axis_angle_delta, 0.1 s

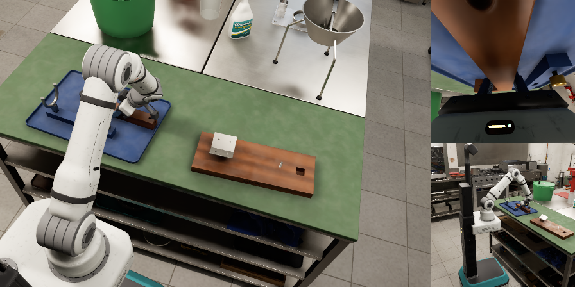R 579 199 26, -4 65 -76, -100 -6 0, 40. Base. Camera -197 -409 1124, 58 16 -80, 38 -92 10

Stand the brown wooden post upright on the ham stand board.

position: 0.0 0.0 0.6; gripper: 0.0
base: 0.0 0.0 0.0
